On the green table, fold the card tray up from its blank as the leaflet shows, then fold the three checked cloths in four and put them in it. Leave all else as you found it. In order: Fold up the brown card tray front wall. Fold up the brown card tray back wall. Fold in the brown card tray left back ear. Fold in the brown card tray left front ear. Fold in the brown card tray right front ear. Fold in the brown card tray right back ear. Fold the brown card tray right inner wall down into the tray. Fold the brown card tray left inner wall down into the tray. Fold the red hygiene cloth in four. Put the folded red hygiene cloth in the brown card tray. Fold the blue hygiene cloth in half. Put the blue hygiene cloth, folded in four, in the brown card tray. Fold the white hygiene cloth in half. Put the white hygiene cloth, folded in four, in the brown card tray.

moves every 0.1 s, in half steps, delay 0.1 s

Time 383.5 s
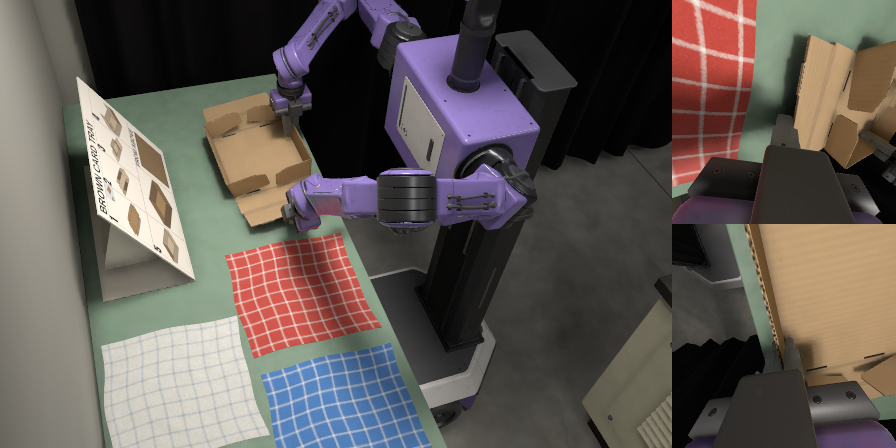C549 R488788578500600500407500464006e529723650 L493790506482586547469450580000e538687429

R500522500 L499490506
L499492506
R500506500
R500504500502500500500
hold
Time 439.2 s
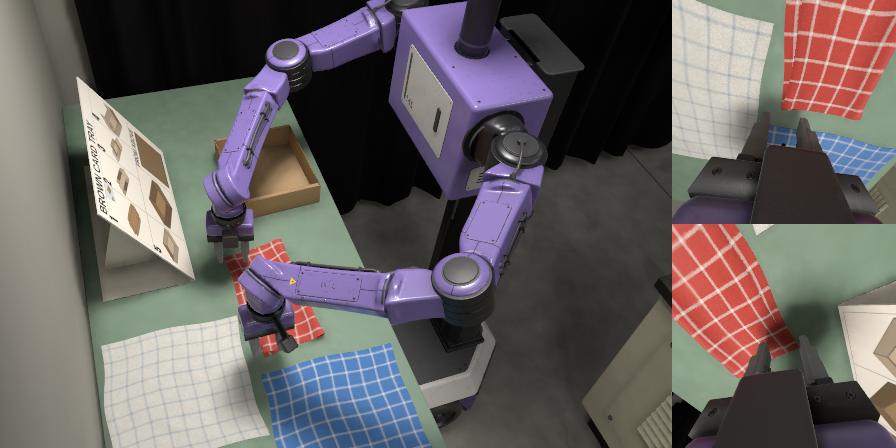C549 R461787473500600500400500492043e487715551 L484785417500600499594500533040e562705399

R521492482500538500500 L542474486
R523494480498540500500 L545474488
R523494480498544500500e505496491 L547474490
R527496479498546500500e505500485 L547472492
R529498479500546500500 L548472494
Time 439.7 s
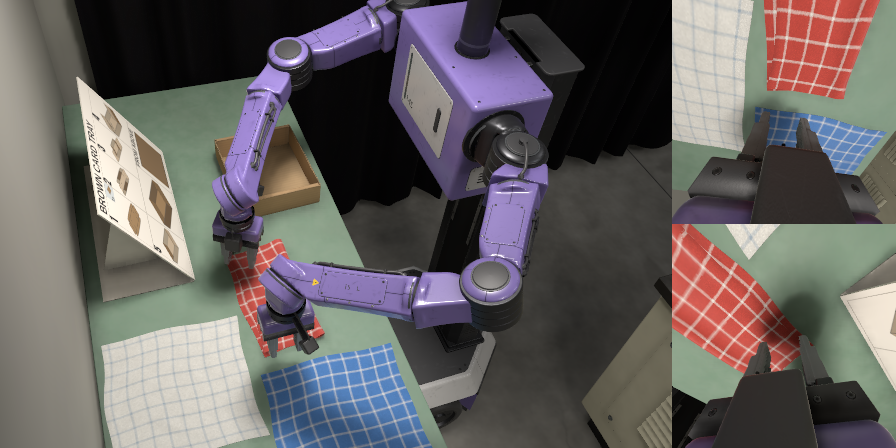C549 R466786469500600500402500522043e488713549 L493779414499600500595501532040e572702395

R529500479500546500500 L550474495
R528500477500546500500 L550474497
R528504477500546500500 L553476499
R528506477500544500500 L551476499
R527508479500542500500e513504479 L549478501
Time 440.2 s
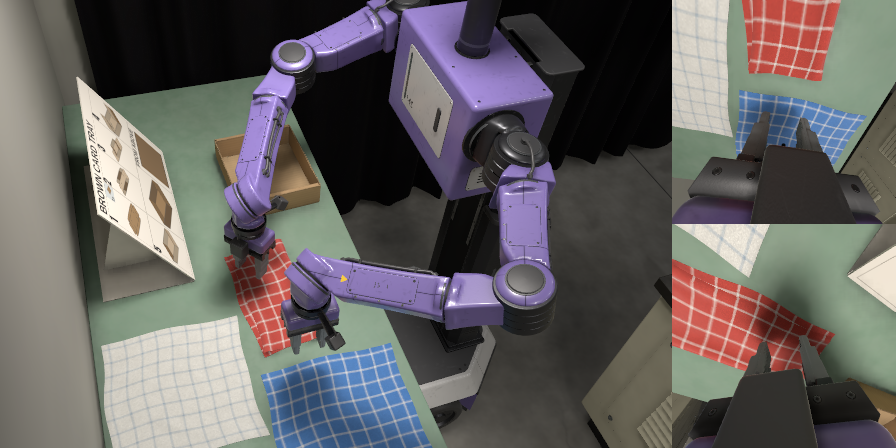C549 R472786465500600500416500554043e490712545 L504773413499600500595501532040e583700393

R527508479500542500500e513506481 L547478502
R527510481500540500500 L545480504
R525512481500536500500 L543482504
R523512482500534500500 L541482505
R521512482500532500500 L538484506
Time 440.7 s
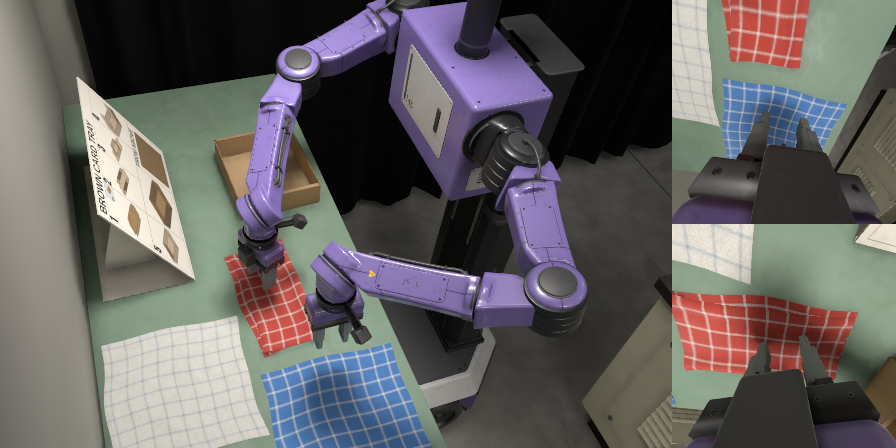C549 R478788460500600501437499578043e493712540 L514769414499600500595501532040e594700392

R522512484498530500500 L536486506
R520512486498526500500 L534488506
R518512487500524500500 L532488507
R516510487500522500500 L528488507
R510508490500516500500 L519492505
